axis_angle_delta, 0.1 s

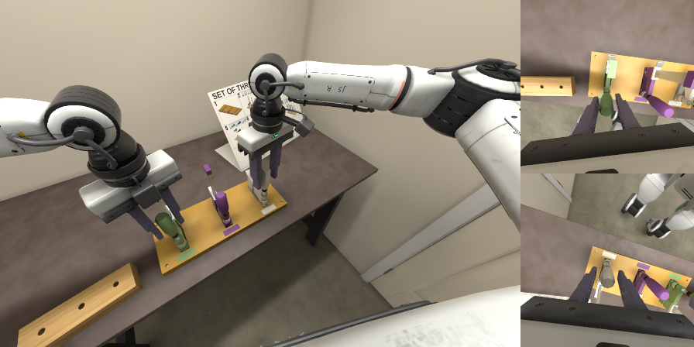R 472 -106 972, 0 0 -100, -49 87 0, 50. L 386 138 969, 0 -1 -100, 58 -82 0, 39. Base. Camera 149 -18 1337, 68 -15 -72, -22 -97 0

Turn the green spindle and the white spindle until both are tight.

right position: 0.0 0.0 0.0
left position: 0.0 0.0 0.1; rotation: 0.02 0.00 1.00 28.0
base: 0.0 0.0 0.0
